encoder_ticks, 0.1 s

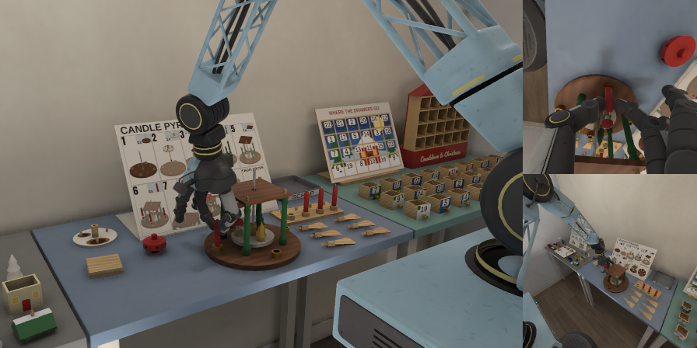R joints -20 37 -8 109 -13 31 9, 700 100 87, 11 -18 -98, 96 27 6, 8, tips 0 -18 175, 30 96 176, 0 14 177, -30 103 174. Torso joints 454. Camera -199 604 534, 78 -54 -30, -56 -83 3
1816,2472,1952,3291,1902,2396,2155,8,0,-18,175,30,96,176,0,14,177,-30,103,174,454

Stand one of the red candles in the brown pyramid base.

1809,2477,1946,3292,1898,2391,2161,0,0,-8,171,30,95,176,0,-2,171,-30,109,169,454
